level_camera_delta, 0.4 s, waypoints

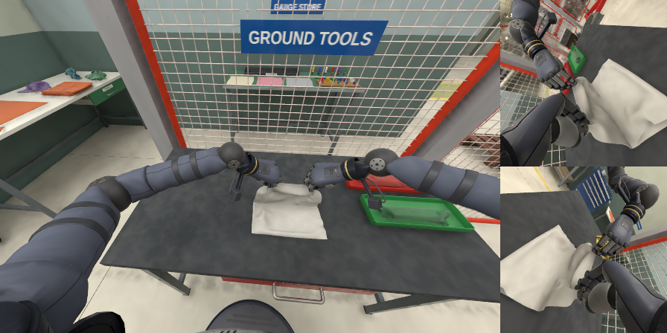R 230 480 373, 1 93 36, -100 -2 7, 0, tips 16 46 122, 25 55 126, 4 53 125, -13 47 122, -27 49 109. L 63 479 384, 5 93 36, -100 3 8, 0, tips 12 -46 122, 19 -56 126, 3 -56 125, -13 -49 122, -28 -51 109. Base. Head 5 45. Camera 1448, 0 71 71, 100 0 0

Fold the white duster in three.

R497518447514500499500t504524486i494480491m500490495r500500500l500500500 L496517448514500499500t507474486i501520491m501510495r500500500l500500500 B500500500
